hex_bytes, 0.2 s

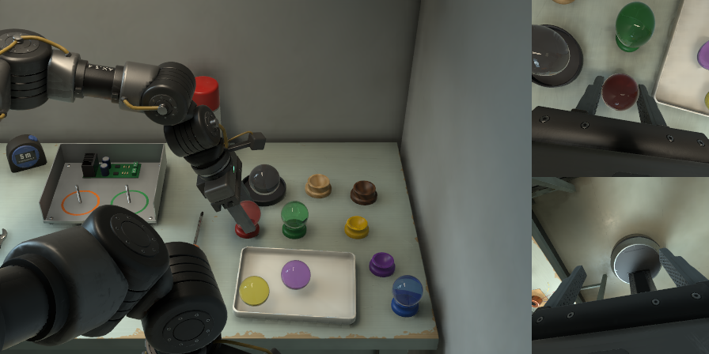R -79 699 425, 0 100 0, 0 0 -100, 110. L -39 914 984, 42 91 -1, -1 0 -100, 49. Camera 954, 0 64 77, 100 1 0

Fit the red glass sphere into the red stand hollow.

801802800800800801000803802801800800801A61
